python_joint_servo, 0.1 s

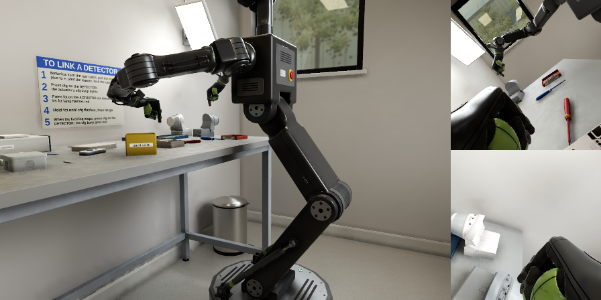R joints 74 70 -62 97 67 -70 50, 547 -390 1040, 7 20 -98, 94 -33 0, 0, tips 21 44 81, 17 48 124, 6 43 74, -10 40 66, -22 38 60. L joints 68 57 -78 87 147 -66 -88, 445 165 960, -6 -51 -86, 8 86 -51, 0, tips 21 -44 80, 18 -45 123, 6 -44 74, -10 -41 66, -22 -39 60. Torso joints 427. Base. Camera -509 1188 988, 51 -85 -12, -86 -52 -1
right.servo_j([1.297, 1.225, -1.082, 1.699, 1.174, -1.216, 0.874])
right.gripper.move(0.000)
right.move_thumb(0.021, 0.044, 0.081)
right.move_index(0.017, 0.048, 0.124)
right.move_middle(0.006, 0.043, 0.074)
right.move_ring(-0.010, 0.040, 0.066)
right.move_little(-0.022, 0.038, 0.060)
left.servo_j([1.181, 1.002, -1.360, 1.520, 2.570, -1.147, -1.528])
left.gripper.move(0.000)
left.move_thumb(0.021, -0.044, 0.080)
left.move_index(0.018, -0.045, 0.123)
left.move_middle(0.006, -0.044, 0.074)
left.move_ring(-0.010, -0.041, 0.066)
left.move_little(-0.022, -0.039, 0.060)
torso.move(0.427)
base.move(0.000, 0.000, 0.000)

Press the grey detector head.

right.servo_j([1.296, 1.226, -1.082, 1.698, 1.175, -1.214, 0.873])
right.move_index(0.018, 0.048, 0.124)
right.move_middle(0.006, 0.043, 0.075)
right.move_ring(-0.010, 0.040, 0.067)
left.servo_j([1.182, 1.001, -1.360, 1.520, 2.569, -1.147, -1.527])
left.move_index(0.017, -0.045, 0.123)
left.move_middle(0.006, -0.044, 0.075)
base.move(-0.001, 0.002, 0.027)
